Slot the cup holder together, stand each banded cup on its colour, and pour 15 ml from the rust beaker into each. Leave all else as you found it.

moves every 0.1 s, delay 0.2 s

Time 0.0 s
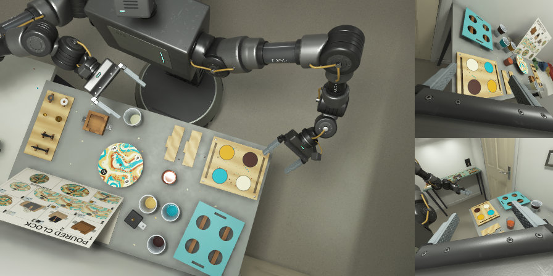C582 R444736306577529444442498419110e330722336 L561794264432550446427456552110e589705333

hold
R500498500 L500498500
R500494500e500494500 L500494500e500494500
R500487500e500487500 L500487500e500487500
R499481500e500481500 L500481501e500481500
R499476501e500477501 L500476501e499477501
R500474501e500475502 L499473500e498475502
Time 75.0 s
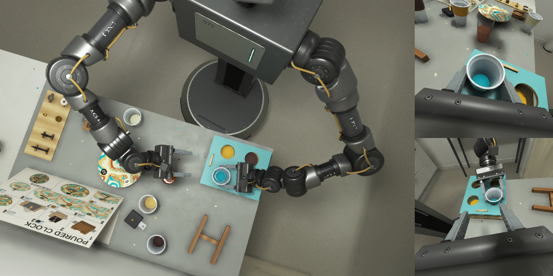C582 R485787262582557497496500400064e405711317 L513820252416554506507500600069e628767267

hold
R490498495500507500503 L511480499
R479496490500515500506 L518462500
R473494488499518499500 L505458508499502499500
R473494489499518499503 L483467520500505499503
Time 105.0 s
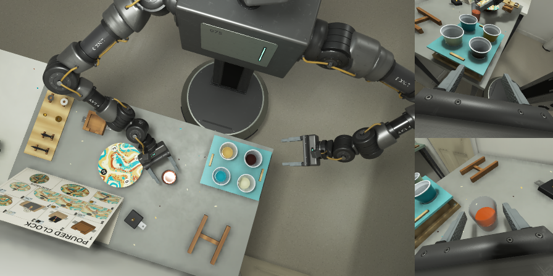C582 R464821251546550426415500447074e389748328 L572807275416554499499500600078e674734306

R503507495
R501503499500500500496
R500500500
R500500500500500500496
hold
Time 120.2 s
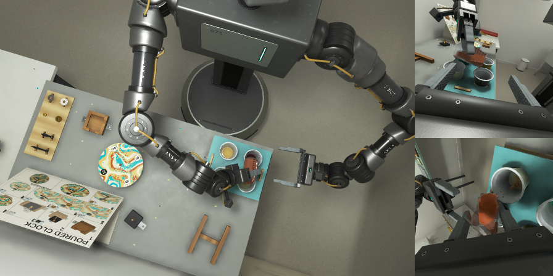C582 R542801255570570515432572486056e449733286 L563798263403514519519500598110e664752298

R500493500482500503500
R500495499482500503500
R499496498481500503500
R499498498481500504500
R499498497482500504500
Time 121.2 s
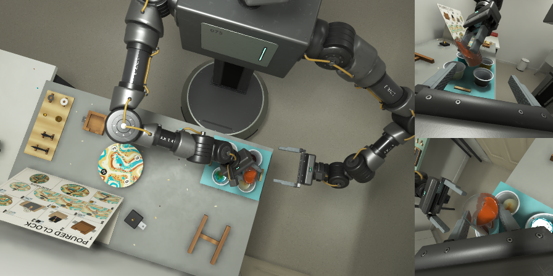C582 R542797252560570462424536446056e440727286 L563798263403514519519500598110e664752298

R499499493482500503500
R499500493481500503500
R498500494481500503500
R498498494482500503500e502509501
R498498496487500503500e503504500
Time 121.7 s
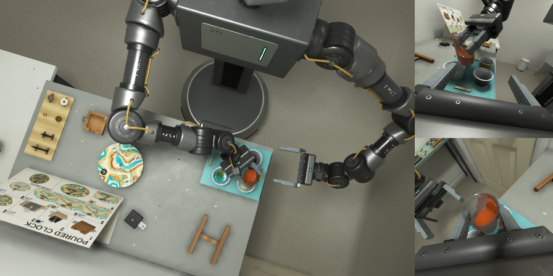C582 R541796248556557440423510438056e440732287 L563798263403514519519500598110e664752298

R499497498492500502500
R500498499
hold
hold
hold
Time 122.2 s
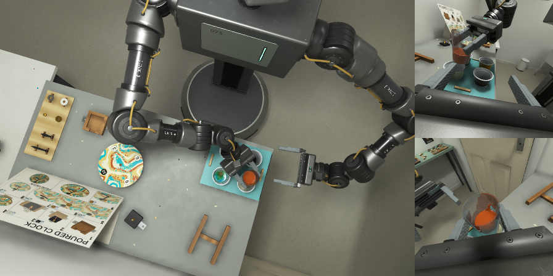C582 R541795247554551433422500437056e441733287 L563798263403514519519500598110e664752298

hold
hold
hold
hold
hold
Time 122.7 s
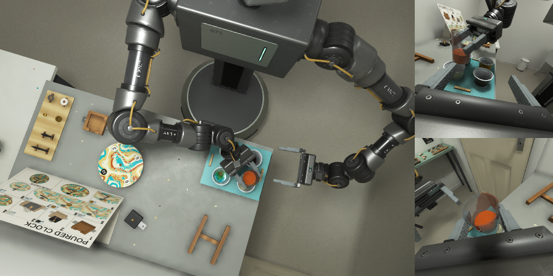C582 R541795247554551433422500437056e441733287 L563798263403514519519500598110e664752298

hold
hold
hold
R501501505506500498500
R503502510513500497500
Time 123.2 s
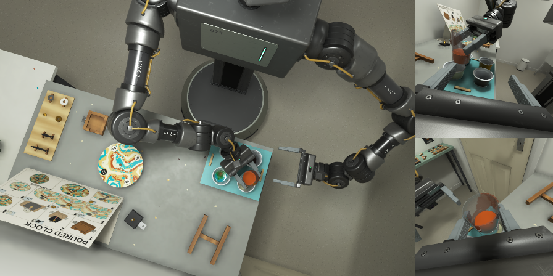C582 R541795247554551433422500437056e441733287 L563798263403514519519500598110e664752298

R504503516517500497500
R505502521518500497500
R507500526519500496500
R508499529519500496500
R508500530519500497500
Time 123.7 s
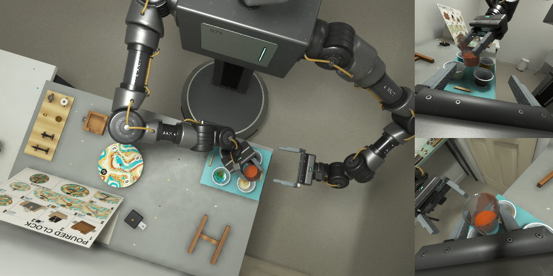C582 R543796255557563447423520440056e441731287 L563798263403514519519500598110e664752298

R508501530519500497500
R508502530519500497500
R508503529519500496500
R508505526519500496500
R506508522519500496500e501507501
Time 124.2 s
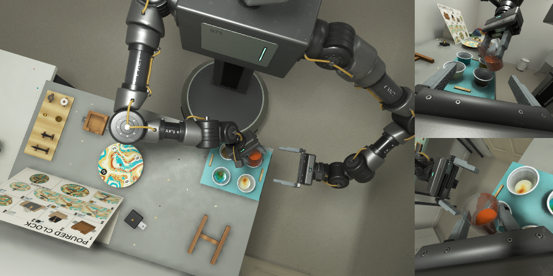C582 R547797270562573471425544451056e443729286 L563798263403514519519500598110e664752298

R504509516519500496500
R503508510518499496500
R501506505518499496500
R500504502518500496500
R499502500519500496500
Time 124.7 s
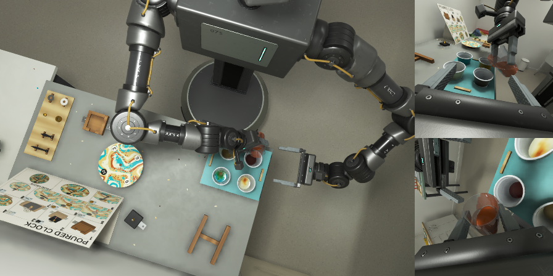C582 R550801279567574497429563470056e443734287 L563798263403514519519500598110e664752298

R500501500519500496500
R500500499519500497500
R500499499517500497500
R500499499511500498500
hold
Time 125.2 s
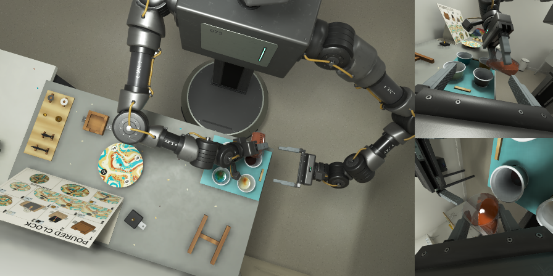C582 R549802279571567521433574493056e443739288 L563798263403514519519500598110e664752298

hold
hold
hold
hold
hold
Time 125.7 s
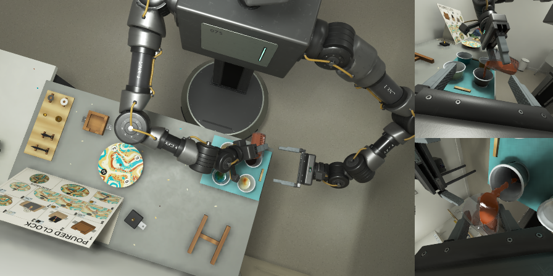C582 R549802279572564526434575498056e444740288 L563798263403514519519500598110e664752298

hold
hold
hold
hold
hold
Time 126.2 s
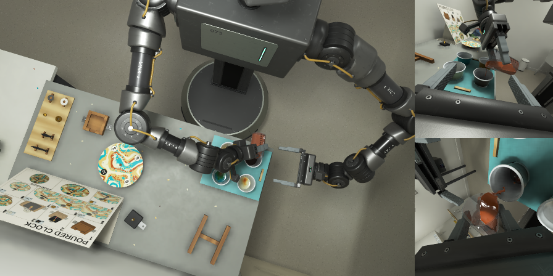C582 R549802279572564526434575498056e444740288 L563798263403514519519500598110e664752298

hold
hold
hold
R500500501499500500500
R500501501492500501500
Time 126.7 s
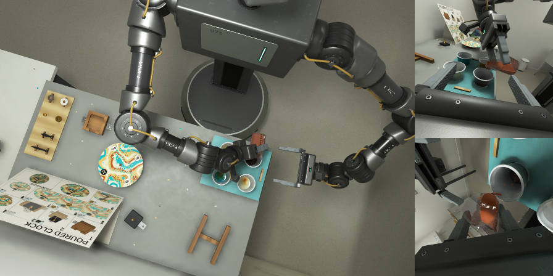C582 R549802279572564526434575498056e444740288 L563798263403514519519500598110e664752298

R500501501485500503500
R500501501482500503500
R500501501482500503500
R499500501482500504500e499490498
R499498500481500504500
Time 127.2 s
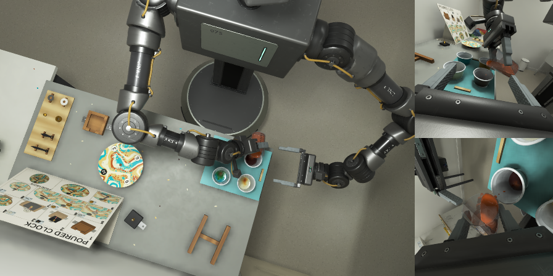C582 R550802279570571511431571483056e443738288 L563798263403514519519500598110e664752298

R500496499481500504500
R500496498481500504500
R500494497482500503500
R499493497482500503500
R498491496482500504500
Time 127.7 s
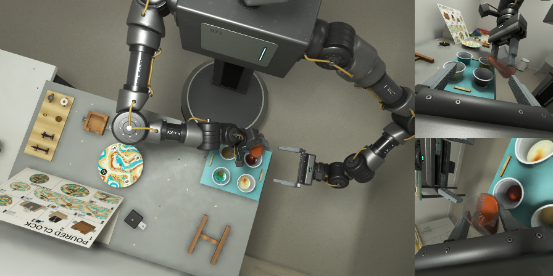C582 R549801279564575486427555461056e443734287 L563798263403514519519500598110e664752298

R499490495481500504500
R499491494481500503500e508494498
R499493494482500503500
R498496494482500504500
R498499493481500504500
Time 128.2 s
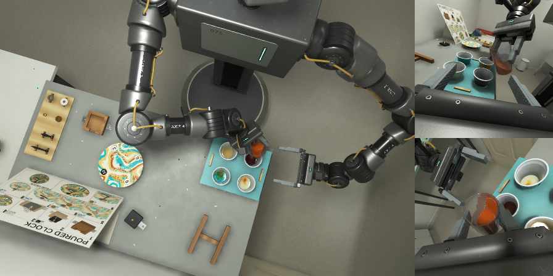C582 R549797276560570461424535445056e446731286 L563798263403514519519500598110e664752298

R499500493481500503500
R499499494481500503500
R499497494482500503500e505506501
R499496495484500503500e511494497
R499497496490500502500e510492497
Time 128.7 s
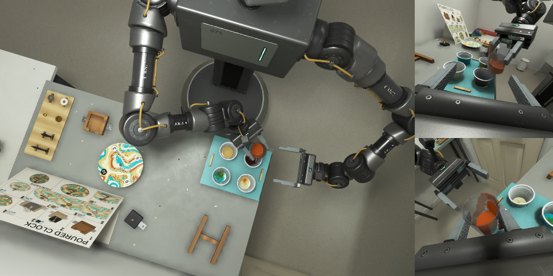C582 R548796272556557439423509437056e448736286 L563798263403514519519500598110e664752298

R499499498
hold
hold
hold
hold
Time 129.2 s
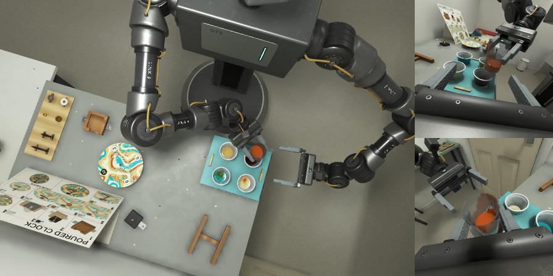C582 R548795271554550433422500437056e451734285 L563798263403514519519500598110e664752298

hold
hold
hold
hold
hold
